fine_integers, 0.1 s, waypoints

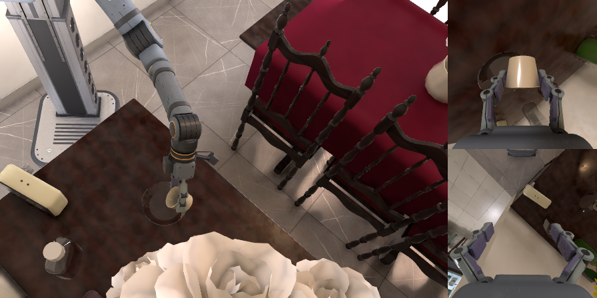R 608 21 408, 0 0 -100, 0 100 0, 106. L 652 499 79, 52 -7 -85, 84 23 49, 61. Camera 965 471 1051, -43 15 -89, 6 99 14
60774,2084,40797,2,-31394,35,10593,65230,49906,7863,16655,20578,3836,6111

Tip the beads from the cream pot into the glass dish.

60789,2075,40802,2,-31400,20,10597,65171,49876,7917,16733,20632,4335,5137
